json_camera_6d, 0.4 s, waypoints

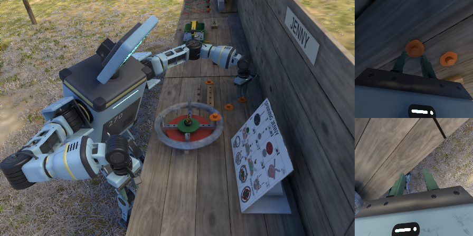R -168 261 928, 8 78 61, -57 54 -62, 46. L 399 -153 1613, 8 78 61, -76 45 -47, 38. Base. Camera 1811, -8 -78 -62
{"right": {"position": [-0.168, 0.261, 0.928], "rotation": [0.814, 0.304, -0.494, -0.575, 0.540, -0.615], "gripper": 0.046}, "left": {"position": [0.399, -0.153, 1.613], "rotation": [0.649, 0.425, -0.631, -0.756, 0.452, -0.474], "gripper": 0.038}, "base": [0.000, 0.000, 0.000]}

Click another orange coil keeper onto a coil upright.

{"right": {"position": [-0.168, 0.261, 0.929], "rotation": [0.814, 0.304, -0.494, -0.575, 0.540, -0.615], "gripper": 0.046}, "left": {"position": [0.405, -0.126, 1.628], "rotation": [0.649, 0.425, -0.631, -0.756, 0.452, -0.474], "gripper": 0.038}, "base": [0.000, 0.000, 0.000]}
